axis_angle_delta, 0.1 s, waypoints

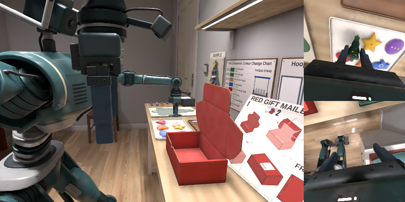R 257 -373 311, 0 0 -100, 0 -100 0, 110. L 576 386 75, -1 2 -100, -9 -100 -2, 35. Base. Camera 290 -640 398, 13 97 -22, 99 -13 -1

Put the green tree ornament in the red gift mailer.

right position: 0.0 0.0 -0.1
left position: -2.0 -7.8 1.0; rotation: -0.35 0.74 -0.58 0.8; gripper: 3.2
base: 0.0 0.1 -0.1
